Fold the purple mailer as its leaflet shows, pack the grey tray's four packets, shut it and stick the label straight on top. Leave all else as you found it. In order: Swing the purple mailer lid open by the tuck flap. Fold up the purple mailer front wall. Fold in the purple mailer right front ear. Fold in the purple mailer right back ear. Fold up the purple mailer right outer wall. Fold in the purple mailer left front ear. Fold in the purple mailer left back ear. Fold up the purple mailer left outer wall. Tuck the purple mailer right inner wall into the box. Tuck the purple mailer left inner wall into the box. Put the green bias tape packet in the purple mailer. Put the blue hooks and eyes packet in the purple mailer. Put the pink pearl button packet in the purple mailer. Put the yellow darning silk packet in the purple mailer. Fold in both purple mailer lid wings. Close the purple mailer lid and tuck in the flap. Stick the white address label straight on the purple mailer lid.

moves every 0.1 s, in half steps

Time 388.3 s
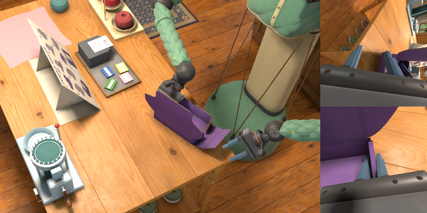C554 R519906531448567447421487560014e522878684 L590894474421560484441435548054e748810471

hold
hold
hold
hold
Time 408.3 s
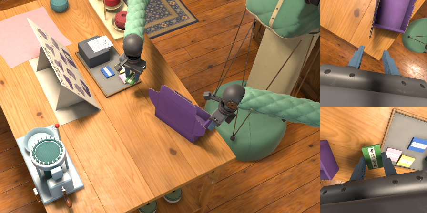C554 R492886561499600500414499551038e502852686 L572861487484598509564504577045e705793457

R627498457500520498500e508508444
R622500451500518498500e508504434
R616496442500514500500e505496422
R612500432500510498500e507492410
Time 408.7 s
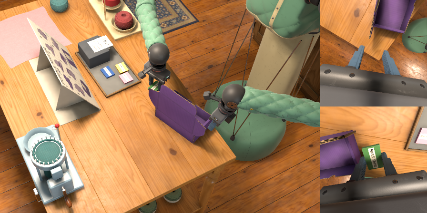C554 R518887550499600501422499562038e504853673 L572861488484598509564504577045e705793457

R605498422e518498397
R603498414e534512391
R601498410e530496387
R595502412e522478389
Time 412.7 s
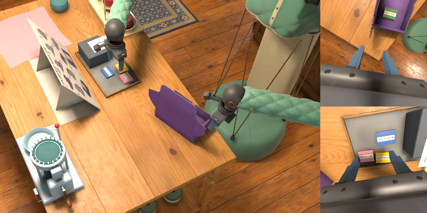C554 R466887584500600500438500579073e496836707 L572861488484598509564504577045e705793457

R428548549500510500500e504504512
R463574525e508520494
R488558508e505520486
R500522502500500502500e501512484
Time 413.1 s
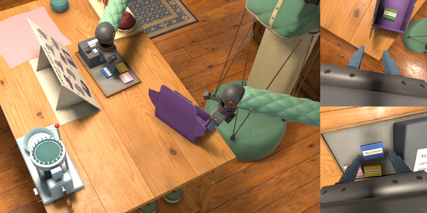C554 R458899589501600500441500581073e497838710 L572861488484598509564504577045e705793457

R502496500
hold
hold
hold
R502498500
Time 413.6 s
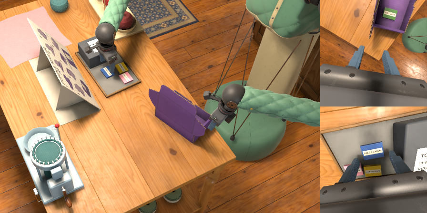C554 R459899589500600500441500581073e497837710 L572861488484598509564504577045e705793457

hold
hold
hold
R504524500500502500500
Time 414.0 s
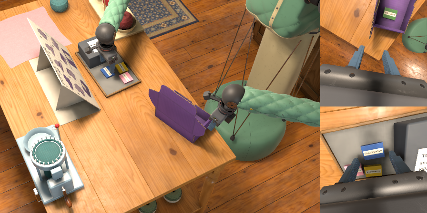C554 R459899589500600500441500581073e497838710 L572861488484598509564504577045e705793457

R504548500500504500500
R504550500
R502530502
R502512502
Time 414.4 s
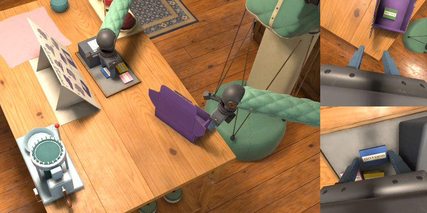C554 R459908589500600500442500582073e498841709 L572861488484598509564504577045e705793457

hold
hold
R500496502500500500475
hold
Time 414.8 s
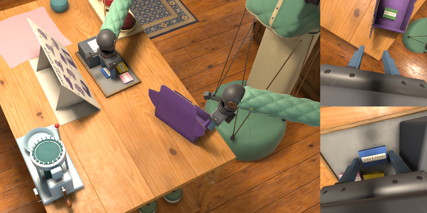C554 R459908589500600500442500582065e499842709 L572861488484598509564504577045e705793457

hold
hold
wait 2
R502462502
R504424500
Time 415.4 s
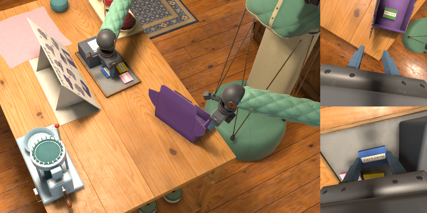C554 R459908589500600501442500582061e498841709 L572861488484598509564504577045e705793457

R512400494
R528406487500496500500e485472483
R559430466500492500500e489486468
R588462447500490500500e494506450
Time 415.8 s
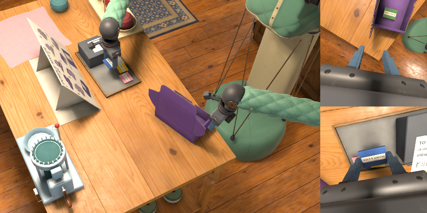C554 R465888585499600500440500580061e496835708 L572861488484598509564504577045e705793457

R608488436500488500500e500522438
R610494434500486500500e504524434
R610498434500486498500e505524428
R612498434500486498500
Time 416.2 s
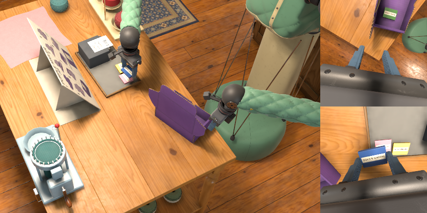C554 R488887571500600500433499574061e496839697 L572861487484598509564504577045e705793457

R610498436500486500500
R606496436500486500500
R609498430500488498500
R605500428500490500500e517522405
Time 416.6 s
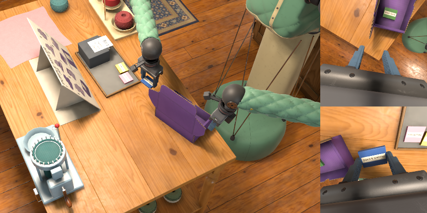C554 R511887557500600501426500567061e498844682 L572861488484598509564504577045e705793457

R601500422498492500500e520520399
R595498418e524518397
R589506419500498498500
R579516425
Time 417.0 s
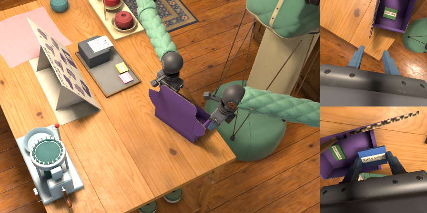C554 R529887541500600500424500565061e503848661 L572861487484598509564504577045e705793457

R556542448
R529568473
R512582492498500500500
R502578502
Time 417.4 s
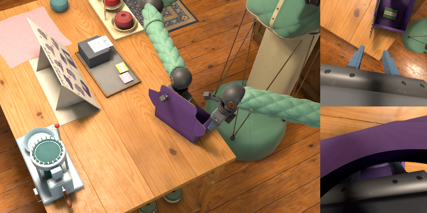C554 R539900531500600501423500564061e509855653 L572861488484598509564504577045e704793457

R500560504
R500534502
R500514502e504502492
hold
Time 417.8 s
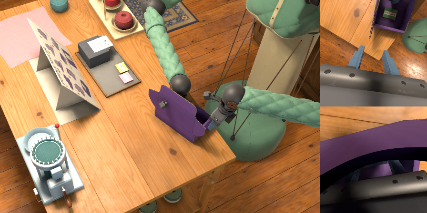C554 R539910531500600500423500564061e511858654 L572861488484598509564504577045e705793457

hold
hold
R500498502500500500510
R500498502500500500507
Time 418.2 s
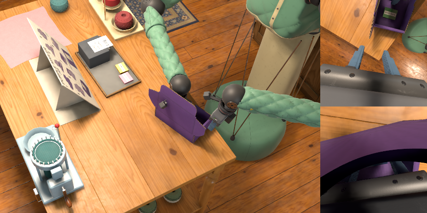C554 R539910531500600501423500564071e511858654 L572861488484598509564504577045e704793457

hold
hold
R502490504
R502454504
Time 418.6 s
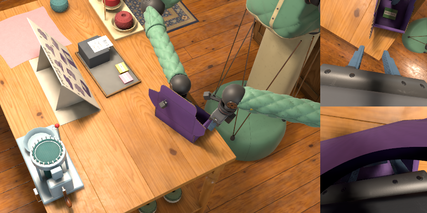C554 R539909531500600501423500564068e511858654 L572861487484598509564504577045e704793457

R498416504
R490396510
R477402525500500500495e472458507
R452434554
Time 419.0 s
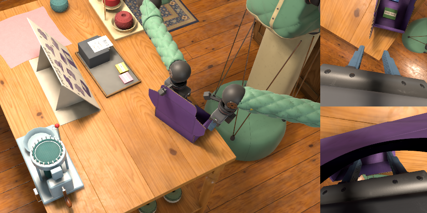C554 R536889534500600500423500564063e506851655 L572861487484598509564504577045e704793457

R427468577500498500500
R411488591500486500500
R409494591500474500497
R415496581500460500500
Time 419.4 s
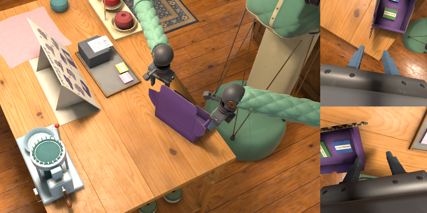C554 R517887553500600500415500553060e499845675 L572861488484598509564504577045e704793457

R421496571500446500500e475458569
R428496561500442500500
R432496555502440500500
R438498550502440500500
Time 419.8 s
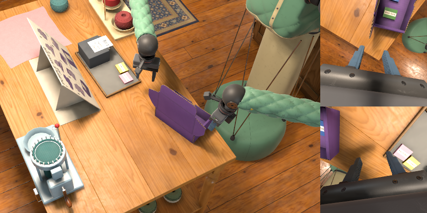C554 R502887565500600500401500513060e495837690 L572861487484598509564504577045e705793457

R438498550500440500500
R440498548500440500500
R442498548500440500500
R442504548500440500500
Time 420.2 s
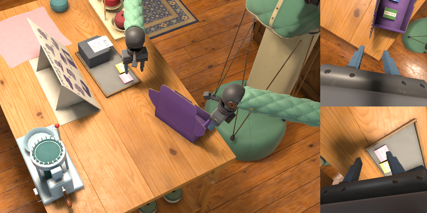C554 R491887573500600500403500474060e493831700 L572861488484598509564504577045e705793457

R446518544500444500500
R461548533500460500500
R477572521500478500500e506518500
R490554510500490500500
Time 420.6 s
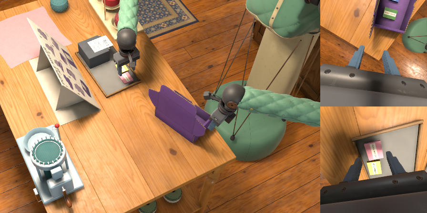C554 R481898581500600501416501445060e493830706 L572861488484598509564504577045e705793457

R496518504
hold
hold
hold
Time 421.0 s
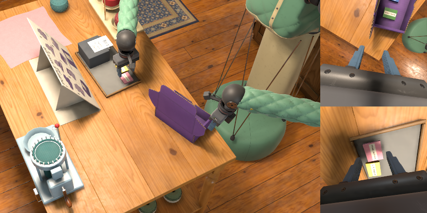C554 R481899581500600500417500445060e493831706 L572861488484598509564504577045e705793457

R502498502
R500512502
R500538502
R502548502
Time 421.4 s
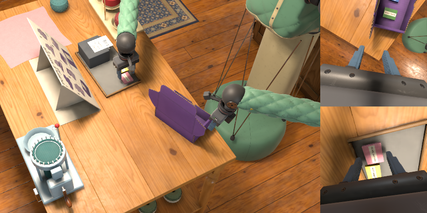C554 R481904581500600500417500445060e494832706 L572861488484598509564504577045e705793457

R502538502
R500520502
R502506502
R502498502
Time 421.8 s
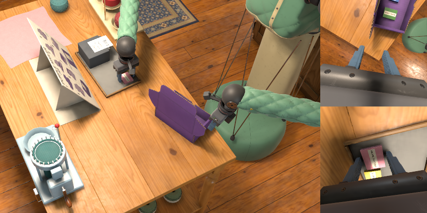C554 R481909581500600500416500445060e495835705 L572861488484598509564504577045e705793457

hold
R500498502500500500477
hold
hold
hold
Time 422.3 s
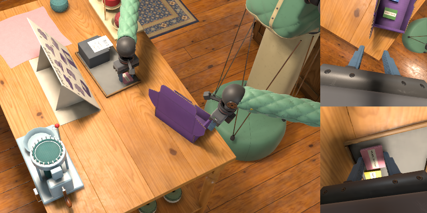C554 R481909581500600501416500445047e495835705 L572861488484598509564504577045e705793457

hold
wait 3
R500460502
R502422500
R510402494500510500500
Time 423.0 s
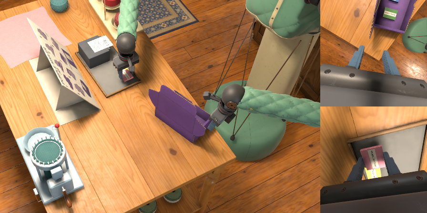C554 R481901580500600500416500445047e494832706 L572861488484598509564504577045e705793457

R524404487500522500500e487472478
R539432473500538500500
R555464460500552500500
R562488456500560500500
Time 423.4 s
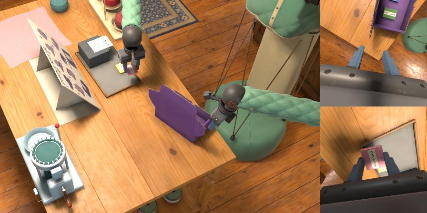C554 R489887575500600500405500468047e492829701 L572861488484598509564504577045e705793457

R564494454500562500500
R562498456500560500500
R564500456500562500500
R564496454498560500500
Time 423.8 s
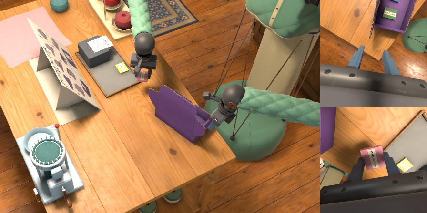C554 R502887565500600501401499513047e494836691 L572861487484598509564504577045e705793457

R572498447498562500500e515534429
R580500439500558500500
R587498429500554500500
R593498423500542500500
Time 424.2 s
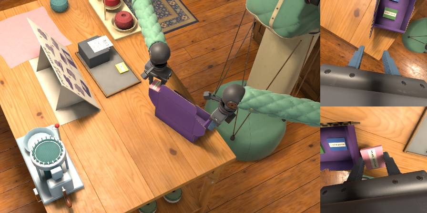C554 R519887551500600500416500554047e499844675 L572861488484598509564504577045e705793457

R595498418498528500500
R599498414498514500500
R595498414e538514387
R593500415e540508386
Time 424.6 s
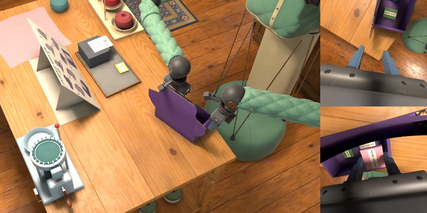C554 R539887533500600500423500564047e506850654 L572861487484598509564504577045e705793457

R589506417e546512394
R570530437e545520420
R550556456
R523576483
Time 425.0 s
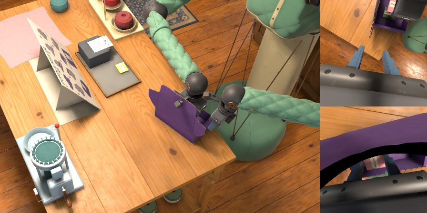C554 R554894519500600501423499564047e514853638 L572861487484598509564504577045e704793457

R508578498
R498558504
R500536504
R500512502
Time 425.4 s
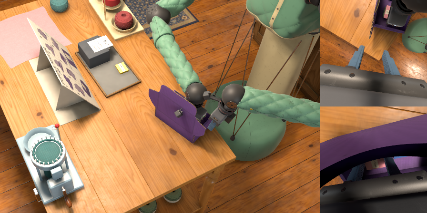C554 R555907518500600500423500564047e518859639 L572861488484598509564504577045e704793457

hold
R500498502
hold
hold
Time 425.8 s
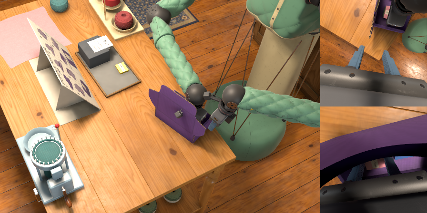C554 R555907518500600500423500564047e518859639 L572861487484598509564504577045e704793457

hold
hold
R500498504
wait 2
R500498504
hold
R500498504500500500510
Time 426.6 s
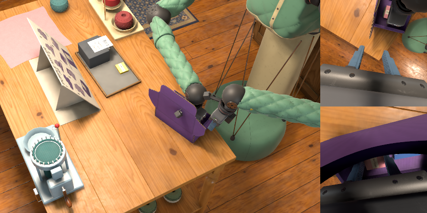C554 R555908518500600500423500564047e518859639 L572861488484598509564504577045e704793457

hold
hold
hold
R500496502
hold
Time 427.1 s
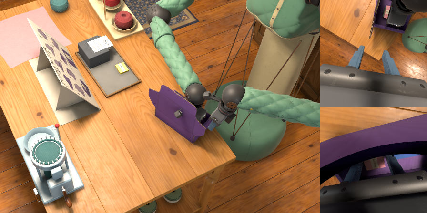C554 R555908518500600500423500564057e518859639 L572861488484598509564504577045e704793457

R500470502
R500428502e487470480
R489402514500500500503
R465404535
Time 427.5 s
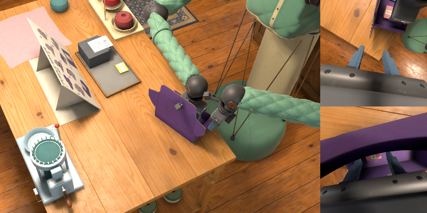C554 R553893520500600500423500564060e515854639 L572861487484598509564504577045e704793457

R438430560500500500504
R417466581
R405490596502500500505e460484596
R402496598e462480601
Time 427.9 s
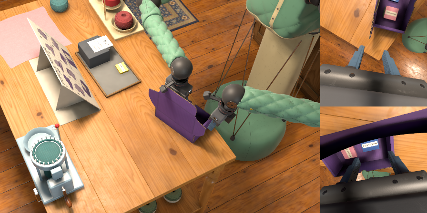C554 R535887537500600500423500564068e506850655 L572861488484598509564504577045e704793457

R402496598500502500503e466480601
R403498596500506500500e474484601
R405498596500510500500e480484597
R405496596500514500500
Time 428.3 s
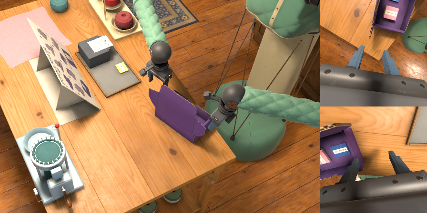C554 R515887557500600500427500568071e499845678 L572861487484598509564504577045e705793457

R402498600502518500500
R405496596500520500500
R406498600500522500500
R406498600500524500500e499476586
